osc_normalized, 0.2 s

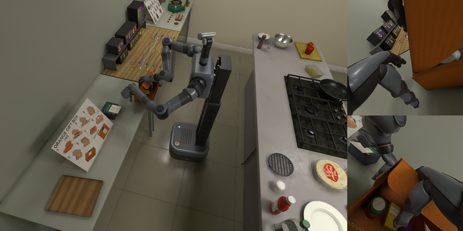R 507 37 997, 37 -3 -93, 93 1 37, 88, tips 11 -18 118, 27 87 125, 6 85 125, -17 91 121. L 622 84 910, 6 -21 -98, -24 95 -22, 96, tips 17 13 122, 29 -105 124, 6 -107 125, -18 -107 121. Base. Camera 181 1247 2161, 2 -62 -78, -99 -13 7

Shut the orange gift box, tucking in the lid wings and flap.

[-0.033, 0.008, -0.030, 0.000, 0.000, 0.000, -0.80, 0.000, 0.000, 0.000, 0.000, 0.000, 0.000, 0.000, 0.000, 0.000, 0.000, 0.000, 0.000, 0.000, 0.000, 0.000, 0.000, 0.000, 0.000, -1.00, 0.000, 0.000, 0.000, 0.000, 0.000, 0.000, 0.000, 0.000, 0.000, 0.000, 0.000, 0.000, 0.000, 0.000, 0.000]
